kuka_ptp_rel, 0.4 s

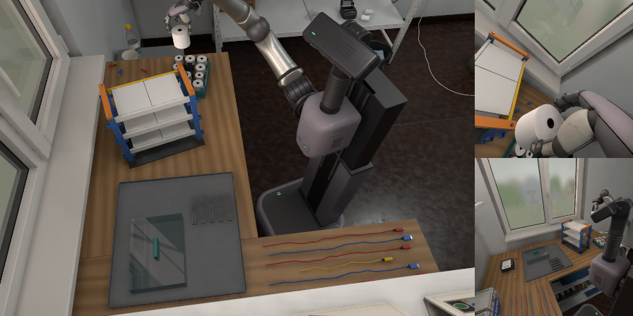R joints 154 63 72 70 -100 -106 29, 429 -438 469, 0 1 -100, 83 -56 0, 53, tips 12 6 105, 20 72 105, 5 72 105, -9 36 47. Torso joints 702. Base. Camera 619 578 1207, -20 -50 -84, -93 37 0

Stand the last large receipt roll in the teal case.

PTP_REL {A1 1.97, A2 5.94, A3 -4.69, A4 -5.81, A5 -6.86, A6 4.36, A7 -6.09}
GRIP(38.4)
